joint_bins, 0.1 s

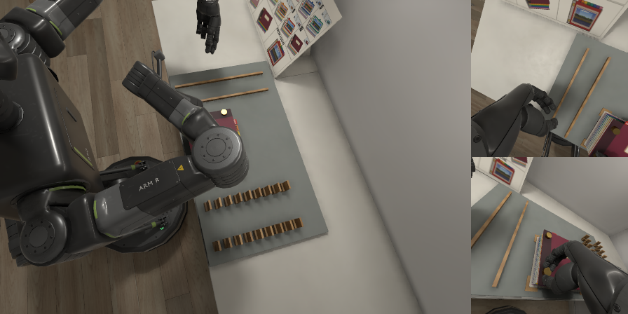R joints 109 3 -102 116 73 -102 141, 382 24 881, 0 2 -100, 87 -49 -1, 11, tips 14 33 124, 24 59 125, 6 59 125, -10 42 56, -22 41 51. L joints 95 42 -74 79 97 -103 91, 519 201 948, -44 -59 -67, -42 -53 74, 15, tips 15 -32 125, 24 -62 126, 6 -62 126, -10 -41 66, -21 -40 59. Torso joints 216. Base. Camera 292 -346 1592, 22 25 -94, 90 -42 9

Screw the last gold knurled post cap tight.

124 123 130 118 137 118 147 0 128 128 128 128 128 128 128 128 128 128 128 128 128 128 128 128 128 128 128 128 128 128 38 128 128 128 128 128 128 128 128 128 128 128 128 128 128 128 128 128 128 128
